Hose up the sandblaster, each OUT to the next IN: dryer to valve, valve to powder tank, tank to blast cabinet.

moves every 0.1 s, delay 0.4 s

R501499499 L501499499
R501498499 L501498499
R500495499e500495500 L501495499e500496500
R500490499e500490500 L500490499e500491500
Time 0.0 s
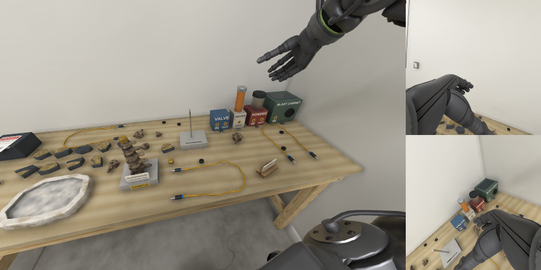C540 R542521346428560534565542563081t513490603i518589604m503590605r489590602l476588586e604509260 L396506296541552575574529439081t513510603i518411604m503411605r489410602l476412586e373543199 E476538

R500484499e500484500 L500484499e500484499
R501479499e500479500 L500478498e500479499
R501473499e500475500 L501473498e500474501
R501468499e499471500 L501468499e500471503
R500466499e498470500 L501466499e500469504
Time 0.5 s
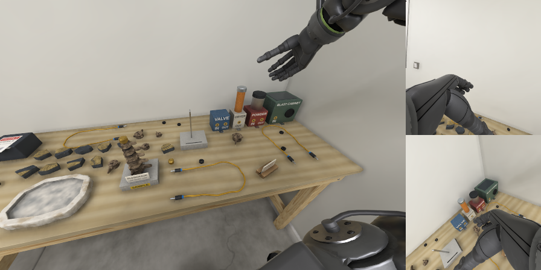C540 R542521346428560534565542563081t513490603i518589604m503590605r489590602l476588586e604509259 L396506297541552575574529439081t513510603i518411604m503411605r489410602l476412586e373542199 E476538

R500469499e499471500 L500469499e500471502
R500470499e499472500 L500469499e500472501
R501472498e500473500 L500472499e500473501
R501473498e501473500 L501473499e500473500
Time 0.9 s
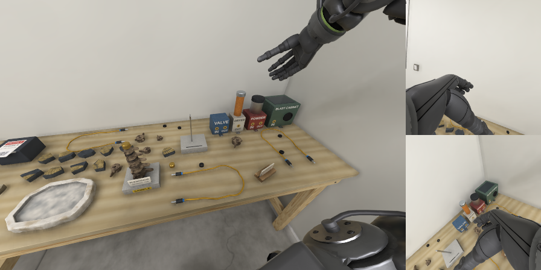C540 R542520346428560534565542564081t513490603i518589604m503590605r489590602l476588586e604508260 L396505296541552575574529439081t513510603i518411604m503411605r489410602l476412586e373542199 E476538

R501472498e501472500 L501473499e500473499
R501471499e500471500 L501471498e500471499
R501471499e500471501 L501471498e500472500
R500470499e500471501 L501470498e500471500
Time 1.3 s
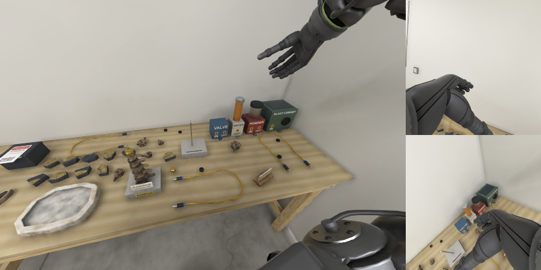C540 R542519346428560534565542563081t513490603i518589604m503590605r489590602l476588586e603508260 L396504296541552575574529439081t513510603i518411604m503411605r489410602l476412586e373541200 E476538

R500470499e500471501 L500469499e500471501
R500470499e500471500 L500470499e500471500
R501472499e500471500 L500471499e500472500
R501471499e500471500 L501471499e500471500
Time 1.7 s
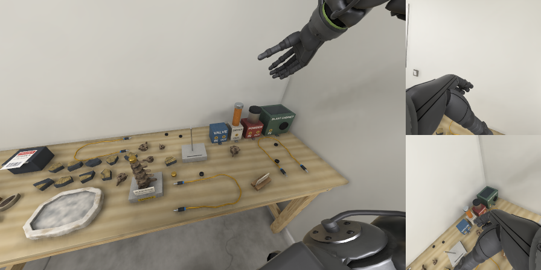C540 R542520346428560534565542563081t513490603i518589604m503590605r489590602l476588586e603508259 L396504296541552575574529439081t513510603i518411604m503411605r489410602l476412586e373542200 E476538

R501470499e500471500 L501470499e500471500
R501471499e500471500 L501471499e500471500
R501471499e500471500 L501471499e500472500
R500471498e500471500 L501471498e500472500
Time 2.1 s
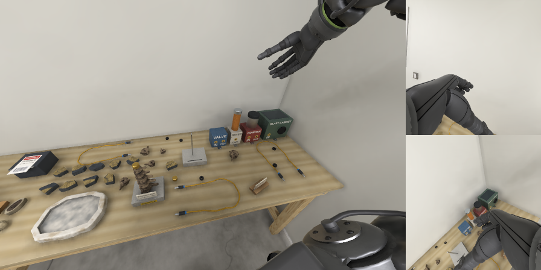C540 R542519346428560534565542563081t513490603i518589604m503590605r489590602l476588586e603508260 L396504296541552575574529439081t513510603i518411604m503411605r489410602l476412586e373542200 E476538

R500471498e500471500 L501471498e500472499
R500471498e500471500 L500471498e500471500
R501471499e500471500 L500471499e500471500
R501471499e500471500 L500471499e500471500
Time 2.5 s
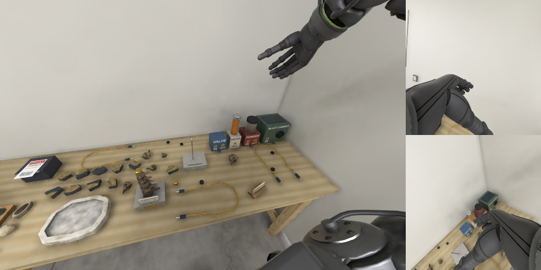C540 R542520346428560534565542563081t513490603i518589604m503590605r489590602l476588586e603508260 L396504297541552575574529439081t513510603i518411604m503411605r489410602l476412586e373542200 E476538

R501470499e500471500 L501470499e500471500
R501471499e500471500 L501470499e500471500
R501473499e501472500 L501473498e500472499
R501477499e502473500 L501477498e500474496
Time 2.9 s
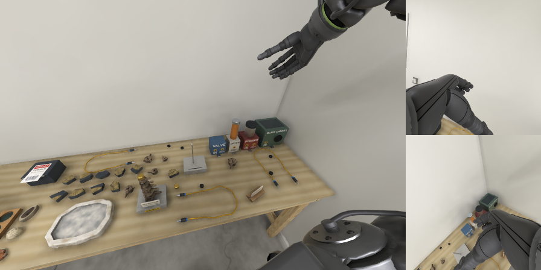C540 R542520346428560534565542563081t513490603i518589604m503590605r489590602l476588586e603508260 L396504296541552575574529439081t513510603i518411604m503411605r489410602l476412586e373542200 E476538

R500482498e502479500 L501483498e500480496
R500488498e501486500 L501488499e500487498
hold
hold
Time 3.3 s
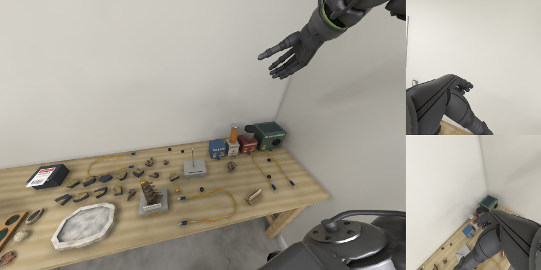C540 R542520346428560534565542563081t513490603i518589604m503590605r489590602l476588586e603508259 L396504296541552575574529439081t513510603i518411604m503411605r489410602l476412586e373542200 E476538

hold
R501499499
hold
hold
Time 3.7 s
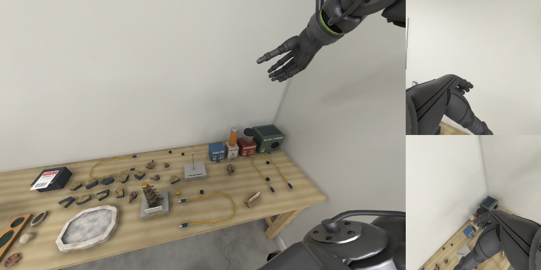C540 R542521346428560534565542563081t513490603i518589604m503590605r489590602l476588586e604509260 L396506296541552575574529439081t513510603i518411604m503411605r489410602l476412586e373543199 E476538

B501500503
B502499512
B504498526
B507497540
B509496552
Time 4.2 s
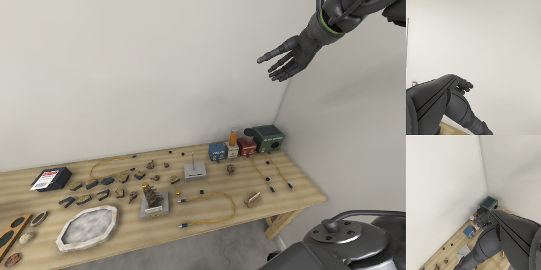C540 R542521346428560534565542563081t513490603i518589604m503590605r489590602l476588586e604509259 L396506296541552575574529439081t513510603i518411604m503411605r489410602l476412586e373542199 E476538

B511496561
B512495569
B513495574
B513495577
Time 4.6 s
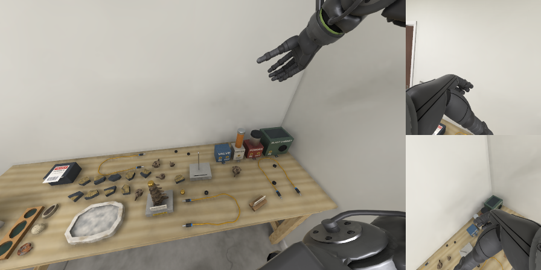C540 R542521346428560534565542564081t513490603i518589604m503590605r489590602l476588586e604509260 L396506297541552575574529439081t513510603i518411604m503411605r489410602l476412586e372542200 E476538

B513495577
L500499497 B513495575
B512495569
B511496561
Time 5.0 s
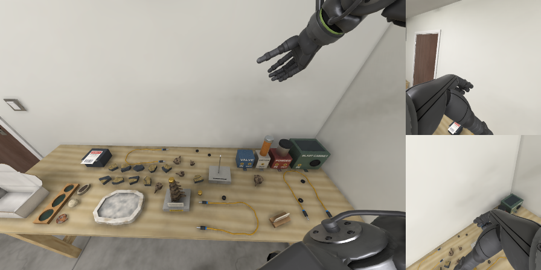C540 R542521346428560534565542563081t513490603i518589604m503590605r489590602l476588586e604509259 L396506297541552575574529439081t513510603i518411604m503411605r489410602l476412586e373542199 E476538

B509496551
B507497540
B504498527
B502499513
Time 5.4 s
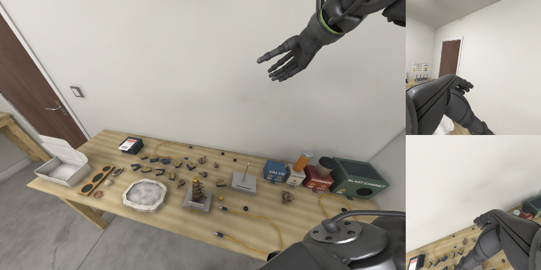C540 R542521346428560534565542563081t513490603i518589604m503590605r489590602l476588586e604509259 L396506296541552575574529439081t513510603i518411604m503411605r489410602l476412586e373542199 E476538

hold
hold
hold
hold
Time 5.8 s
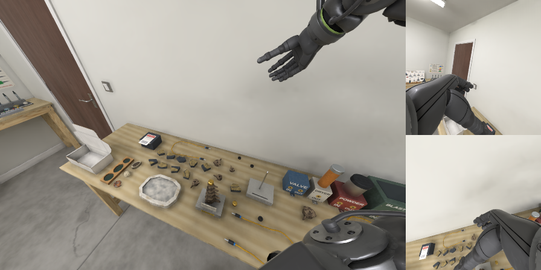C540 R542521346428560534565542563081t513490603i518589604m503590605r489590602l476588586e604509259 L396506296541552575574529439081t513510603i518411604m503411605r489410602l476412586e373542198 E476538

hold
hold
hold
hold
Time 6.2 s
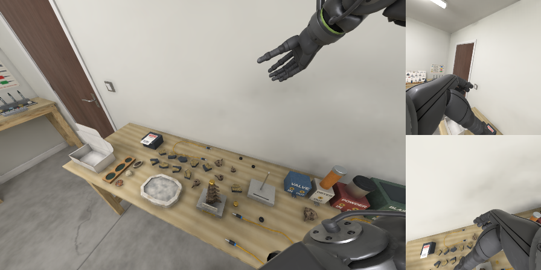C540 R542521346428560534565542564081t513490603i518589604m503590605r489590602l476588586e604509260 L396506296541552575574529439081t513510603i518411604m503411605r489410602l476412586e373542199 E476538

hold
Rr500496501
Ri501500500m501500500r500476499l501487505
Ri502500500r501449481l504461502
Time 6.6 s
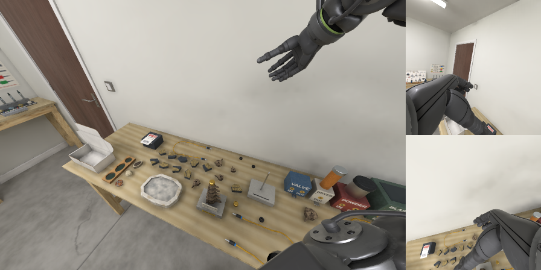C540 R542521346428560534565542563081t513490603i518589604m503590605r489590602l476588586e604509259 L396506296541552575574529439081t513510603i518411604m503411605r489410602l476412586e373542199 E476538

Rm502500500r502449459l506446481
Rr503469456l505459462
Rl503482463
Rr500500489
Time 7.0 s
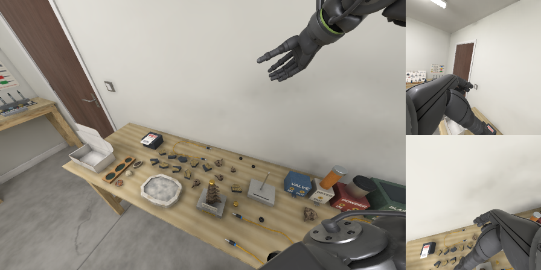C540 R542521346428560534565542563081t513490603i518589604m504590605r489575603l477581589e604509259 L396506296541552575574529439081t513510603i518411604m503411605r489410602l476412586e373542199 E476538

Rr500501497l500500495
R500500500499501502500t500504501i500493501m500496500r500500498l500501498
R498500502497503506500t500510501i500487501m500490500r500500499
R496503505494505511500t500511501i500486501m500488500
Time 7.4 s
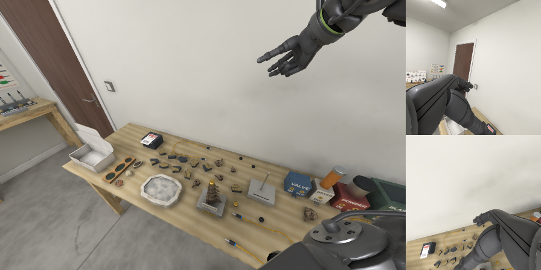C540 R542521346428560534565542563081t513490603i520589604m505590605r492533558l482532554e604509259 L396506296541552575574529439081t513510603i518411604m503411605r489410602l476412586e373542199 E476538

R493509508490508517500t500513500i500488500m500488500
R492516510487511521500t500512500i500489500m500488500
R491521511484513525500t500512500i500489500m500488500
R490525511483514526500t500513500i500489500m500488500
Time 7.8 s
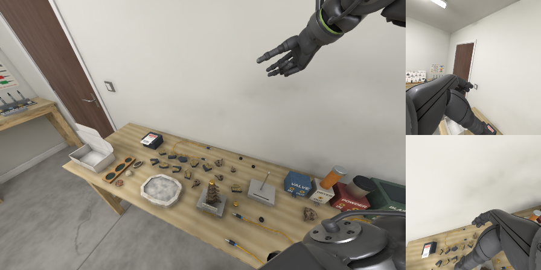C540 R541521346426558535564545562073t513496604i520579606m505583605r492534556l482533551e604509260 L396506296541552575574529439081t513510603i518411604m503411605r489410602l476412586e373542199 E476538

R489527511482515527500t500510500i500495500m500490500
R489529510481515526500t500503500i500496500m500495500
R488530510480515526500t500503500m500497500
R488531509480515526500t500505499i500495499m500497499r500500499l501500499
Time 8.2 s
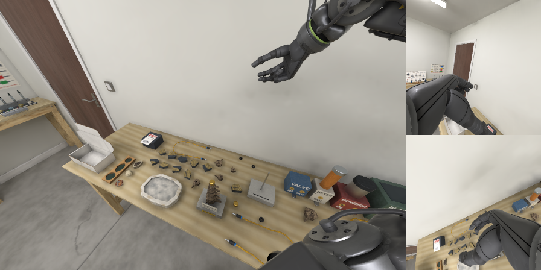C540 R538526350419545536558567547045t513510605i520566606m505569605r492534556l482533550e604510263 L396506296541552575574529439081t513510603i518411604m503411605r489410602l476412586e373542199 E476538

R488532509479516525500t499500500i500499500m500499500r500501500l501500500
R488532508479516525500t500501500r500501500
R488533507478515525500i500502500r500500501
R488533506479515524500
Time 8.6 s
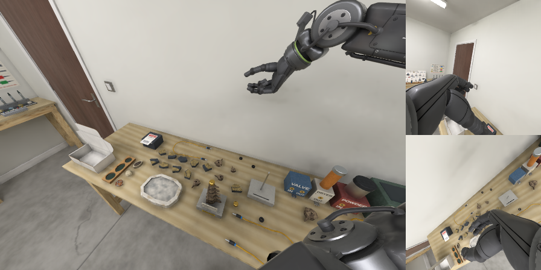C540 R534534354414529542541588523031t513517605i520560606m505561605r492534556l482533550e605513269 L396506296541552575574529439081t513510603i518411604m503411605r489410602l476412586e373542199 E476538

R488534506478515524500
R488535505478515524500
R487535505478515524500r500500499
R487536504478516524500
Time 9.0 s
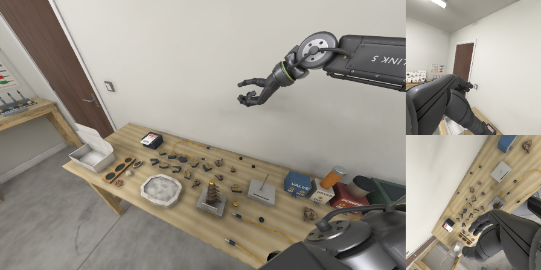C540 R530544357416516552517599496029t513518604i520560605m505560605r492534556l483533550e606518274 L396506296541552575574529439081t513510603i518411604m503411605r489410602l476412586e373542199 E476538

R487537503478516524500
R488537502478516523500
R489537502478516523500
R490537501478516523500
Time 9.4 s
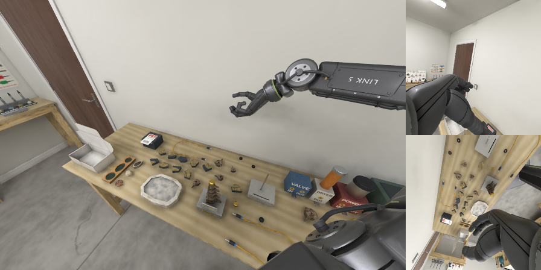C540 R526555360422509562488595472029t513519604i520560605m505560605r492534556l483533550e607524279 L396506296541552575574529439081t513510603i518411604m503411605r489410602l476412586e373542199 E476538

R491537501478517523500
R492538499478517523500
R493538498478518522500
R494538497479519522500
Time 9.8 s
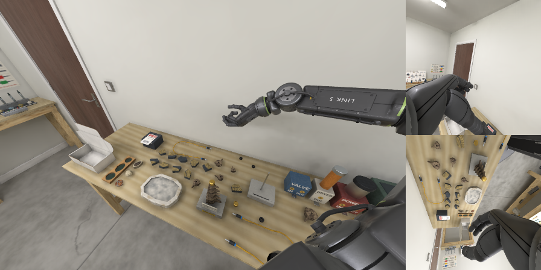C540 R523567361432506573459580456029t513519604i520560605m505560605r492534555l483533550e608531283 L396506296541552575574529439081t513510603i518411604m503411605r489410602l476412586e373542199 E476538

R496538496479519521500
R497538495479520521500
R499538494479520520500
R501534493481518517500
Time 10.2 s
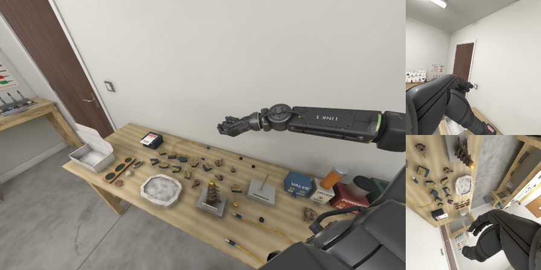C540 R520579362445510583433555450029t513519604i520560605m505560605r492534555l483533550e610540286 L396506296541552575574529439081t513510603i518411604m503411605r489410602l476412586e373542199 E476538

R501523494487513512500
hold
R501504497
hold
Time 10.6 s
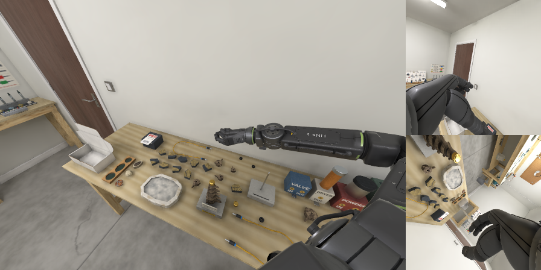C540 R520591361461519590413526457029t513519604i520560605m505560605r492534555l483533550e611551287 L396506296541552575574529439081t513510603i518411604m503411605r489410602l476412586e373542199 E476538

hold
hold
hold
R501510496494506506500
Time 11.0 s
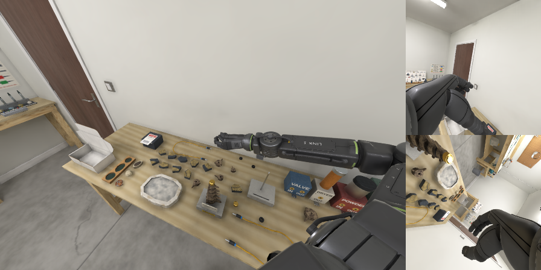C540 R520596360467524591408516463029t513519604i520560605m505560605r492534555l483533550e611556287 L396506296541552575574529439081t513510603i518411604m503411605r489410602l476412586e373542199 E476538

R503522492487513511500
R504531489482519516500e503536490
R506535486480522517500e503541486
R507536485479523517500e502544483
R509535483479523516500
R509535482479523516500
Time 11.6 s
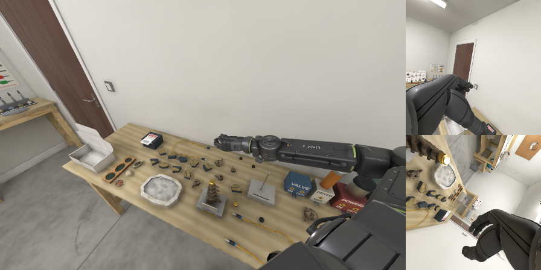C540 R520600360472529592405507469029t513519604i520560605m505560605r492534555l483533550e612559286 L396506296541552575574529439081t513510603i518411604m503411605r489410602l476412586e373542199 E476538

R510534481479524516500
R510533480479525516500
R511532479479525516500
R511530479480525516500
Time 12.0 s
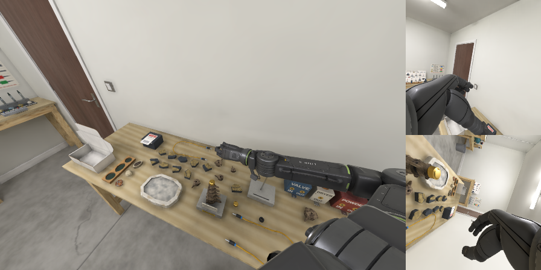C540 R523611355488545588401484494029t513519604i520560605m505560605r492534555l483533550e612572282 L396506296541552575574529439081t513510603i518411604m503411605r489410602l476412586e373542199 E476538

R512530478480525516500
R512529478480526516500
R513529477481526516500
R513528478481526515500e487531468
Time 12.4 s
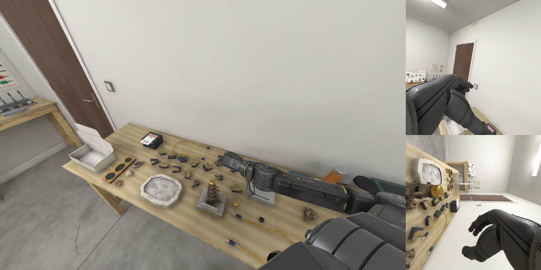C540 R526623349500563577408470525029t513519604i520560605m505560605r492534555l483533550e611585274 L396506296541552575574529439081t513510603i518411604m503411605r489410602l476412586e373542199 E476538

R514527478482527515500e485529467
R514526478483527515500e483528467
R515526478483528515500
R515526478484528515500
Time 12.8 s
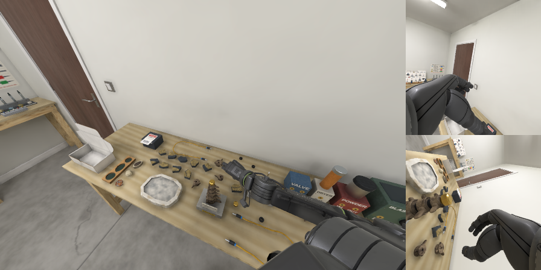C540 R530632342507579561426463556029t513519604i520560605m505560605r492534555l483533550e608596264 L396506296541552575574529439081t513510603i518411604m503411605r489410602l476412586e373542199 E476538

R516526478484529515500
R516527477485529515500
R516527477486530515500
R515528476486530514500
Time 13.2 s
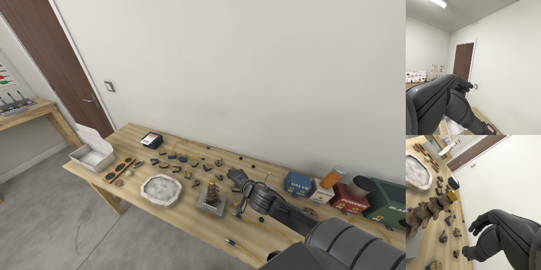C540 R534641335508590543452466581029t513519604i520560605m505560605r492534555l483533550e603605253 L396506296541552575574529439081t513510603i518411604m503411605r489410602l476412586e373542199 E476538

R515529475487531513500e471517466
R515530474487530513500e471514467
R515530474488530512500e470512469
R513530476489527511500
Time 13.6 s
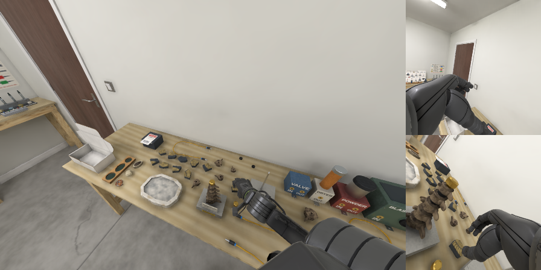C540 R539650328503597525485475596029t513519604i520560605m505560605r492534555l483533550e596613242 L396506297541552575574529439081t513510603i518411604m503411605r489410602l476412586e373542199 E476538

R511530478491524509500
R508529481493519506500
R507528485495515504500
R504520491497509503500
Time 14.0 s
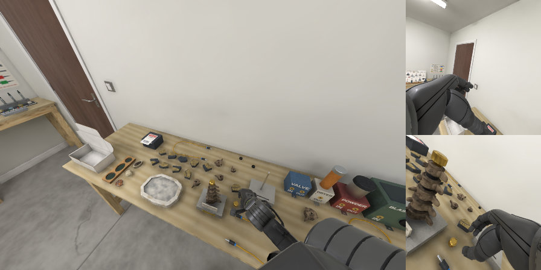C540 R543659320495599512520489597029t513519604i520560605m505560605r492534555l483533550e587618231 L396506297541552575574529439081t513510603i518411604m503411605r489410602l476412586e373542199 E476538

R503511495
hold
hold
hold
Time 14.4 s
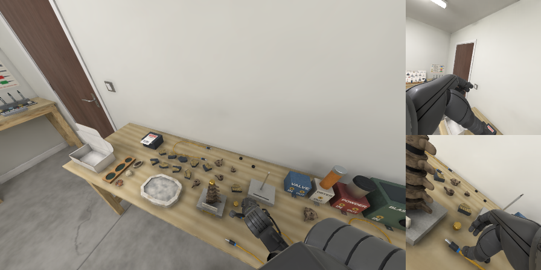C540 R545668314490599506540499592029t513519604i520560605m505560605r492534555l483533550e579620224 L396506297541552575574529439081t513510603i518411604m503411605r489410602l476412586e373542199 E476538

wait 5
R501512502
R501524504499501500500
R500533505
R500534505e491507508
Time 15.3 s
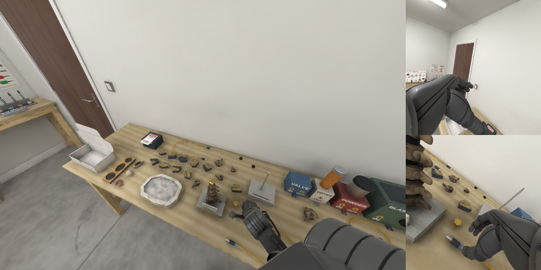C540 R546670313489599506542500591029t513519604i520560605m505560605r492534555l483533550e577621223 L396506297541552575574529439081t513510603i518411604m503411605r489410602l476412586e373542199 E476538

R500529504e493506507
R500523502e495504506
R500516501e496503504
R501512500e496502502
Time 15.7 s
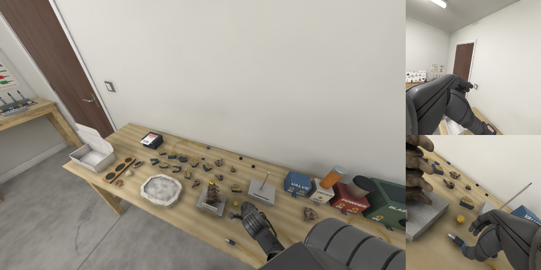C540 R546677315489599505543500590029t513519604i520560605m505560605r492534555l483533550e575622224 L396506297541552575574529439081t513510603i518411604m503411605r489410602l476412586e373542199 E476538

R501509499e497502501
R501507499e497502501
R501505499e498501501
R501503500500501500500e499501501
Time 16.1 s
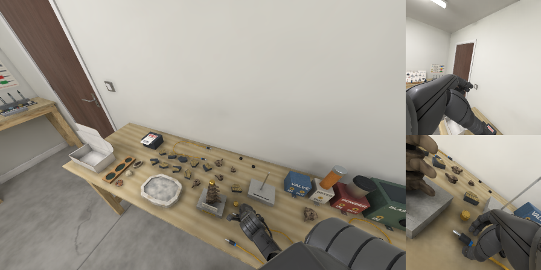C540 R545685315489599505543501590029t513519604i520560605m505560605r492534555l483533550e574623226 L396506297541552575574529439081t513510603i518411604m503411605r489410602l476412586e373542199 E476538

hold
hold
hold
Rt500503500i500498500m500499501
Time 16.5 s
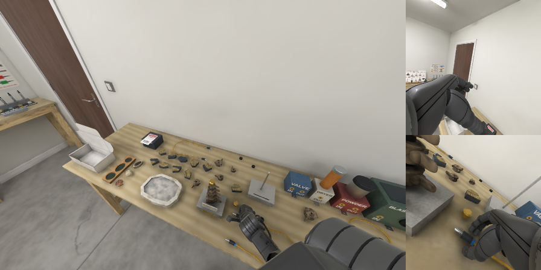C540 R546686316489599505543500590029t513519604i520560605m505560605r492534555l483533550e573624226 L396506297541552575574529439081t513510603i518411604m503411605r489410602l476412586e373542199 E476538

Rt500505500i500496500m500497501
hold
Rt500504500i500496500m500496501
Rt500504500i500496500m500496500
R500502498t500504500i500496500m500496500
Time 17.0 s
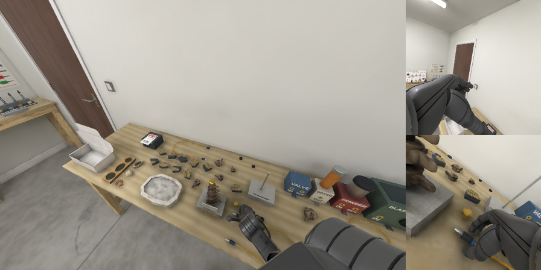C540 R546686316489599505544500590027t513520604i520559605m505560604r492534555l483533550e573624226 L396506297541552575574529439081t513510603i518411604m503411605r489410602l476412586e373542199 E476538

Rt500504500i500496500m500495500
Rt500504500i500496500
Rt500502500i500499500m500496501
Rt500499500i500501500m500496501
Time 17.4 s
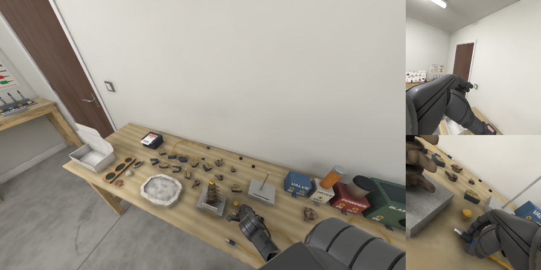C540 R546686316489599505544500590018t513525604i520554605m506557605r492534555l483533550e573624226 L396506297541552575574529439081t513510603i518411604m503411605r489410602l476412586e373542199 E476538

Rm500496501
R501502499m500495501
Rm500495500
Rm500495500
